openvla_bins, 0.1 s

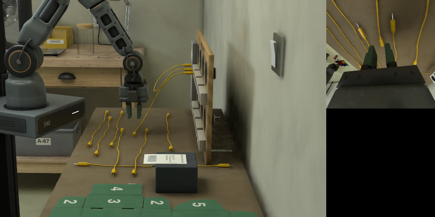R -102 21 1921, 0 97 25, 100 2 -9, 23. Base. Camera 568, 1 -97 -25

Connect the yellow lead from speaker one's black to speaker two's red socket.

128 131 130 128 127 128 62 128 128 128
